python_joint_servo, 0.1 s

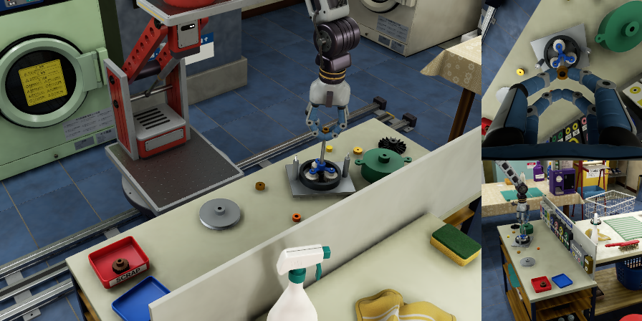R joints -1 57 90 0 32 -44, 792 16 173, 0 0 -100, 70 71 0, 14, tips 18 -13 147, 18 16 146, -18 6 143, -18 -5 143. Torso joints 565. Base. Camera 1548 -766 911, -65 45 -61, 57 82 0
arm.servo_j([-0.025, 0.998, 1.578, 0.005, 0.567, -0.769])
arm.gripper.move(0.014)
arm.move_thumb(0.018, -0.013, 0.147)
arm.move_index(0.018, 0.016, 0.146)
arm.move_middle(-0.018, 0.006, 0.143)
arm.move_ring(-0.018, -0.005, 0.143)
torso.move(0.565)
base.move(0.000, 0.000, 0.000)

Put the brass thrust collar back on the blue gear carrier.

arm.servo_j([-0.025, 1.004, 1.575, 0.005, 0.564, -0.769])
arm.gripper.move(0.000)
arm.move_thumb(0.018, 0.004, 0.138)
arm.move_index(0.018, -0.010, 0.134)
arm.move_middle(-0.018, -0.010, 0.135)
arm.move_ring(-0.018, 0.010, 0.135)
